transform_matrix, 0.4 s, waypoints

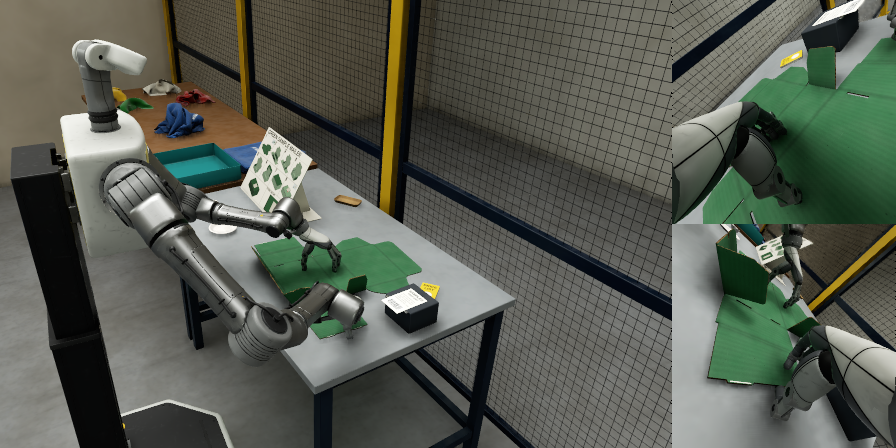R 601 -234 7, 21 12 -97, 46 86 21, 17, tips 16 28 121, 18 74 123, 7 47 81, -11 44 72. L 648 81 17, -2 -7 -100, -92 38 -1, 85, tips 10 0 134, 25 -101 136, 6 -101 133, -11 -103 131. Base. Camera -29 -1387 1063, 39 79 -48, 90 -44 2
right matrix: -0.864 0.458 0.208 0.601 0.488 0.864 0.123 -0.234 -0.123 0.208 -0.970 0.007; gripper: 0.017; thumb: 0.016 0.028 0.121; index: 0.018 0.074 0.123; middle: 0.007 0.047 0.081; ring: -0.011 0.044 0.072
left matrix: -0.383 -0.924 -0.022 0.648 -0.921 0.383 -0.066 0.081 0.070 -0.005 -0.998 0.017; gripper: 0.085; thumb: 0.010 0.000 0.134; index: 0.025 -0.101 0.136; middle: 0.006 -0.101 0.133; ring: -0.011 -0.103 0.131
base: 0.000 0.000 0.000

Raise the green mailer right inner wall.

right matrix: -0.865 0.458 0.205 0.602 0.488 0.863 0.129 -0.221 -0.118 0.212 -0.970 0.006; gripper: 0.018; thumb: 0.016 0.027 0.122; middle: 0.006 0.047 0.081; ring: -0.011 0.044 0.071
left matrix: -0.382 -0.924 -0.033 0.644 -0.921 0.383 -0.075 0.082 0.082 0.002 -0.997 0.000; gripper: 0.084; thumb: 0.010 -0.001 0.134; middle: 0.007 -0.101 0.136; ring: -0.011 -0.102 0.131
